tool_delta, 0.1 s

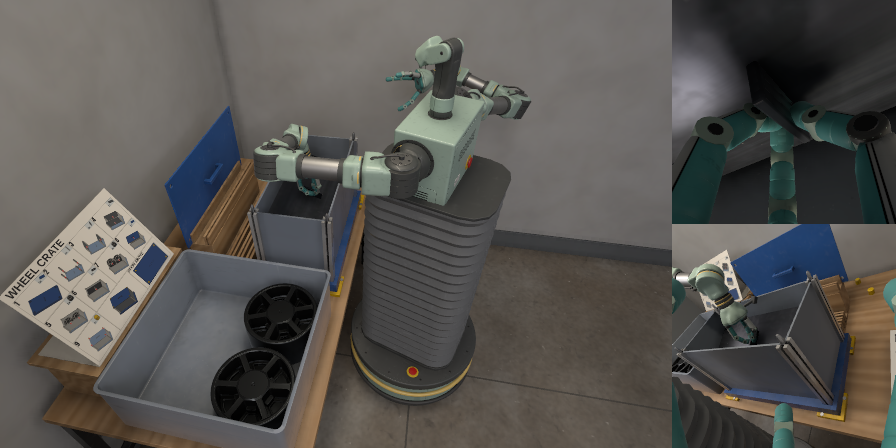R 218 767 1615, -96 13 -26, -2 86 51, 142, tips 0 -82 146, 71 41 146, -71 41 146. L -111 1008 1270, 18 98 -3, 20 0 98, 1, tips 0 13 146, 5 -4 145, -4 -4 145. Base. Camera 1892, -2 68 73, 100 3 0

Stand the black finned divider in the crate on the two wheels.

R500500500t500499501i500500500m500500500 L507500516500501500534t500471480i468519469m531520467 B500500500
